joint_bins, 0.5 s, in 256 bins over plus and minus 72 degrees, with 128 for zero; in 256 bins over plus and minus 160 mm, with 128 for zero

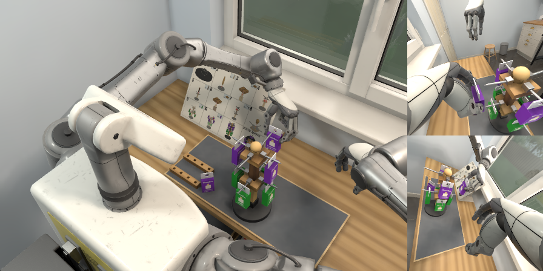R joints 64 82 -65 129 80 -46 16, 569 -245 353, 0 0 -100, 64 77 0, 60, tips 12 12 134, 26 89 136, 7 89 136, -11 43 71. L joints 91 31 -121 53 -5 67 107, 650 26 281, -45 -2 -89, -7 100 2, 40, tips 14 -22 134, 26 -78 135, 7 -78 135, -11 -46 60. Torso joints 864. Base. Camera -141 -380 1192, 51 47 -72, 63 -77 -5

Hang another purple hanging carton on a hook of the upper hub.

128 128 128 128 128 128 128 150 128 128 128 128 128 128 128 128 128 128 128 128 130 128 128 129 126 132 125 62 128 128 128 128 128 128 128 128 128 128 128 128 128 128 128 128
